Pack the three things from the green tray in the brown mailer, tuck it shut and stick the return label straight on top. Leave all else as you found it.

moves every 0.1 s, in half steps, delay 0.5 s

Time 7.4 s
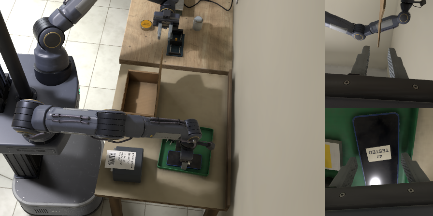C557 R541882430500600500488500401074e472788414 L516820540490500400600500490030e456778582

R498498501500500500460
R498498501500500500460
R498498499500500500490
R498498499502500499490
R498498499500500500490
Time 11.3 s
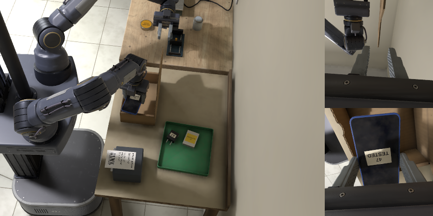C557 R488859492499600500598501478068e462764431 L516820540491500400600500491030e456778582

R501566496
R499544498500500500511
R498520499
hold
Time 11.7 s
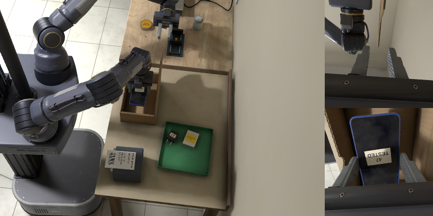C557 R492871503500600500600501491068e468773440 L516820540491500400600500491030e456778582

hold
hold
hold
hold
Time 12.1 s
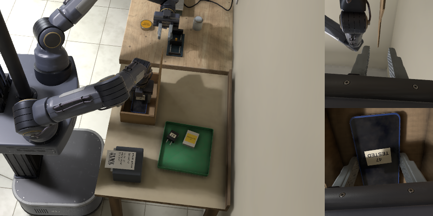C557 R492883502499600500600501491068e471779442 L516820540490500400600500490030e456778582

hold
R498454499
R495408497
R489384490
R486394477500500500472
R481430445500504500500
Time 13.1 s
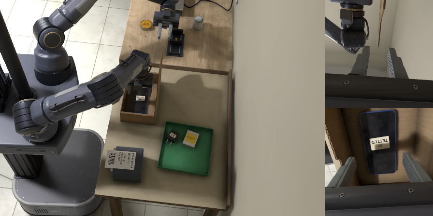C557 R491864501500600501600500491079e465768436 L515820540490500400600500490030e456778582

R474504387498510501500
R481504389500510500500
R491504389500510500500
R520504395500510500500
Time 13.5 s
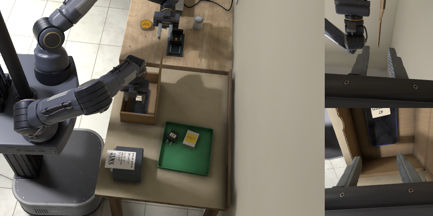C557 R486859481500600501599501484051e457760420 L516820540490500400600500490030e456778582

R553502410500512500500
R582502433500510500500e520530472
R599500451498510501500e538540486
R605498466498508501500e547546498
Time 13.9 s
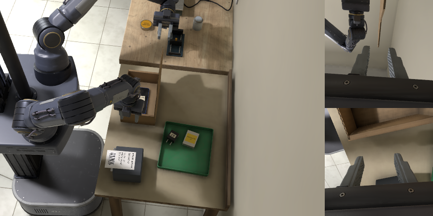C557 R483860459500600501597500477051e446755407 L516820540490500400600500490030e456778582

R608496472499508498500
R609496473499508498500
R605498483499510498500
R590498520499514498500
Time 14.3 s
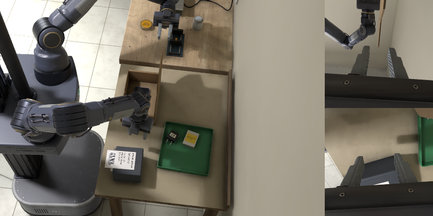C557 R497861444499600501595501470051e447760401 L516820540491500400600500491030e456778582

R570500560499520498500
R541498595499524498500
R518500601499522498500
R503498567499514498500
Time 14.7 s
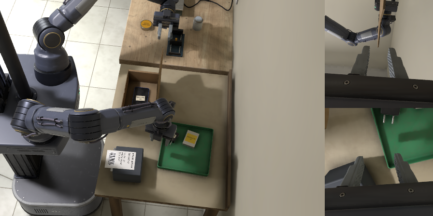C557 R520861438499600501593501464051e457770403 L516820540491500400600500491030e456778582

R499498527
hold
hold
hold
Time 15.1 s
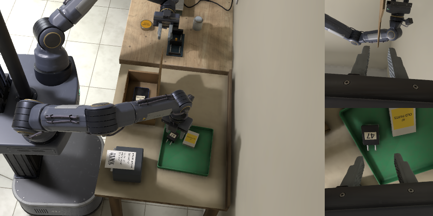C557 R530861454500600500587500450051e466775416 L516820540491500400600500491030e456778582

hold
R497528503
R497556505e521534503
R497570505
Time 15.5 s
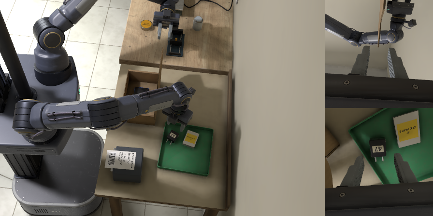C557 R530861458500600500585500448051e467775418 L516820540490500400600500490030e456778582

R499560502500500500500
R496550501
R498540501500500500500
R498536499
R499532498
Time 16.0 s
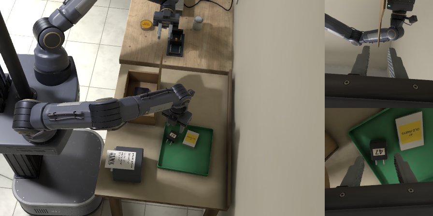C557 R530868458500600500586500448051e470780418 L516820540490500400600500490030e456778582

R498520499
hold
hold
R498498499500500500494
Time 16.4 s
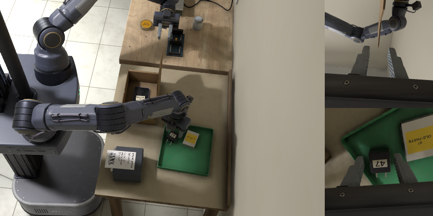C557 R530878459500600500586500448051e472785419 L516820540490500400600500490030e456778582

hold
hold
hold
R500498500500500500494
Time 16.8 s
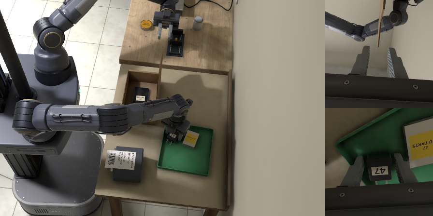C557 R530882459500600500586500448051e473786419 L516820540490500400600500490030e456778582

hold
R498498499500500500494
hold
R498498499
hold
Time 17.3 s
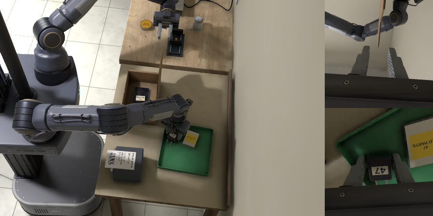C557 R530882459500600500586500448039e473786420 L516820540490500400600500490030e456778582

R498498501500500500494
hold
R498498499
hold
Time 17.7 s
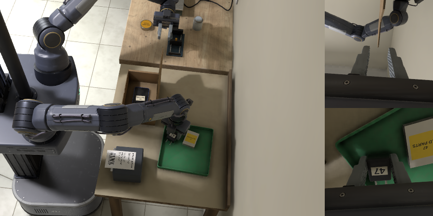C557 R530882459500600500586500448037e473786420 L516820540490500400600500490030e456778582

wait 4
R499452496
R499410488500498500500
R498398461502492499500
R496426429500484500500
R485454403500476500500e466478434
R468474403500472500500
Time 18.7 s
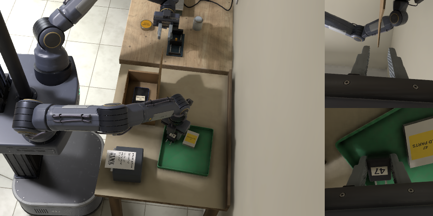C557 R530882459499600500586500448037e472785419 L516820540490500400600500490030e456778582

R432484437500478500500
R402484482500486500500
R386484514500490500500
R384486522500492500500
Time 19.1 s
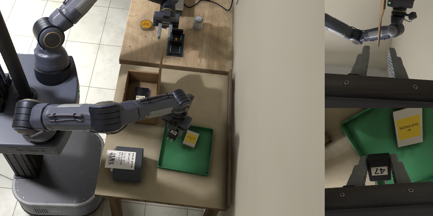C557 R530864449500600500589500455037e465776411 L516820540490500400600500490030e456778582

R385486528501492502500
R387486534501492502500
R395488550501492502500e465466507
R411490571500490500500
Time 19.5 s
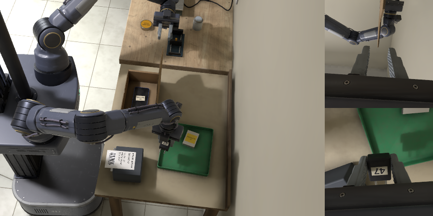C557 R515861439500600500595500468037e453765402 L516820540490500400600500490030e456778582

R450494592500488500500
R483496608500488500500
R509500613501488502500
R521502612501488502500
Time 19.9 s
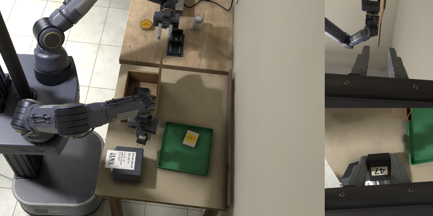C557 R492858445500600500596500474037e443755402 L516820540490500400600500490030e456778582

R528504613502488499500
R529508610501490498500
R522534585501492498500e554546564
R517562556
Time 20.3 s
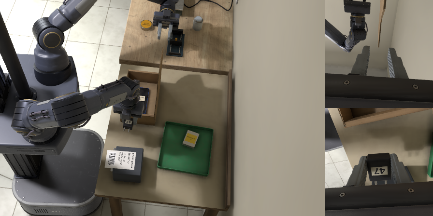C557 R483857465500600500598500481037e449756412 L516820540490500400600500490030e456778582

R511584526502498499500
R506586509
R501568498
R499544496500500500511
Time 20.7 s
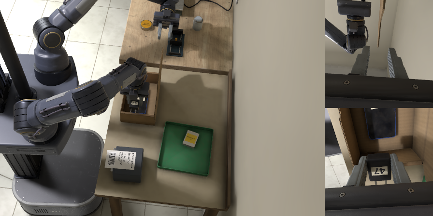C557 R489859488500600500599500489037e461764427 L516820540491500400600500491030e456778582

R499520496
hold
hold
hold
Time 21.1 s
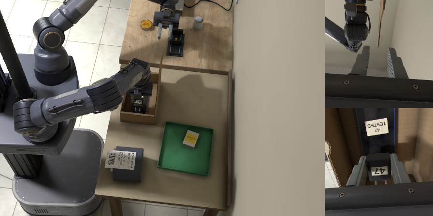C557 R492876493500600500600500491037e468773433 L516820540491500400600500491030e456778582

R498498499
hold
hold
R496454499
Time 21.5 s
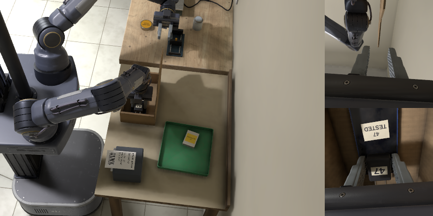C557 R492880493500600500600500491048e469774434 L516820540490500400600500490030e456778582

R491410496500500500516
R485390481501502498500
R479408458500506500500e455450448
R475448428500512500500
R471484404500516500500
R467502391500520500500
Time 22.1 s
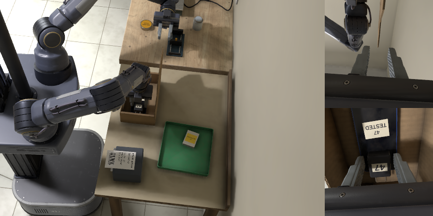C557 R491872493500600500600500491048e466770432 L516820540490500400600500490030e456778582

R469506388500520500500
R479508390500520500500
R496508391500520500500
R527506398498510501500
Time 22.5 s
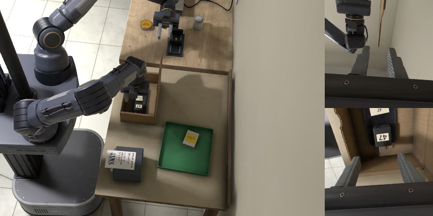C557 R487859480501600500599499483064e456760420 L516820540490500400600500490030e456778582

R560504412498496501500
R586502434501488502500e524538467
R599500453500486500500e540548479
R606500464500486500500
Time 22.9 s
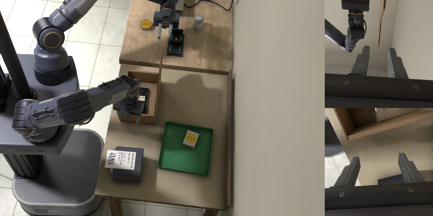C557 R483861458501600501595499469064e445755407 L516820540490500400600500490030e456778582

R606498472499486498500
R609498484
R608498501
R609500521500508500500
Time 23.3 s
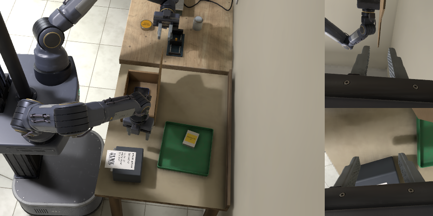C557 R499862443500600501597500474064e448761400 L516820540491500400600500491030e456778582

R607498536499518498500
R601498546498522499500
R593498546498520499500
R561500534499514498500
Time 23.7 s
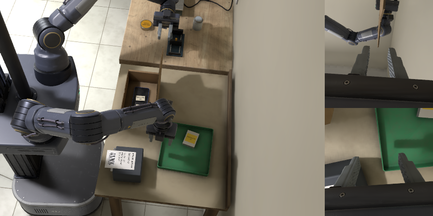C557 R521862440500600501598500480064e459771403 L516820540491500400600500491030e456778582

R520498513
hold
hold
hold
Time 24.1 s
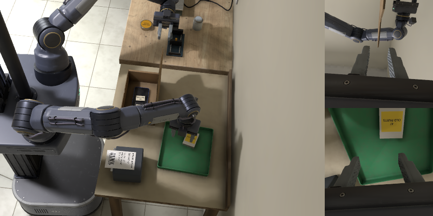C557 R542862448499600500595501468064e472784418 L516820540491500400600500491030e456778582

hold
R498500501
hold
hold
